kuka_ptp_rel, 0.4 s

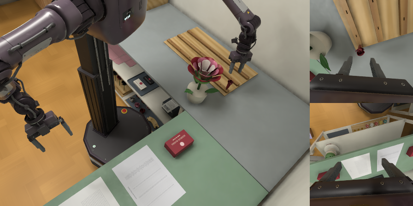R joints -41 102 -82 118 60 -10 104, 69 -449 959, 42 0 -91, 42 89 19, 110. L joints 73 49 -109 54 -49 15 55, 552 418 918, 11 -14 -98, 72 69 -2, 48. Torso joints 915. Base. Camera 569 -635 1822, -25 54 -81, 85 52 8

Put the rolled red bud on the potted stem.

R: PTP_REL {A1 -0.02, A2 -0.05, A3 -0.04, A4 0.00, A5 0.08, A6 0.00, A7 -0.06}
L: PTP_REL {A1 -6.85, A2 -3.65, A3 3.24, A4 -5.58, A5 4.89, A6 -0.59, A7 7.00}
